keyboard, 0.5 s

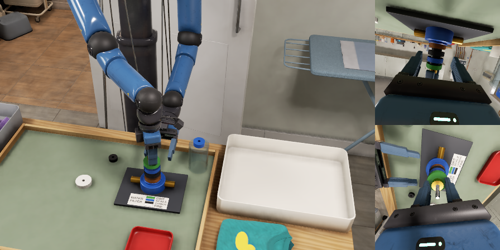R -102 974 1022, -1 100 0, 23 0 -97, 37. L -86 1031 1091, -20 34 -92, 98 0 -21, 72. Base. Camera 1134, 1 64 77, 100 -1 0

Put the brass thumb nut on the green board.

R> f1 e28
